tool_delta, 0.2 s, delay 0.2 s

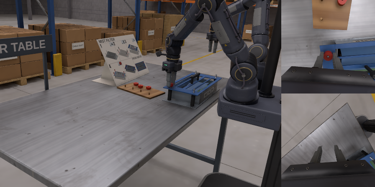R 512 298 1829, 0 100 0, 39 0 -92, 39. L 177 396 1316, 0 100 0, 68 0 73, 27. Base. Camera 491, 2 33 94, 100 -5 0

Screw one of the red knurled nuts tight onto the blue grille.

R500500500 L500500500500500500515 B500500500
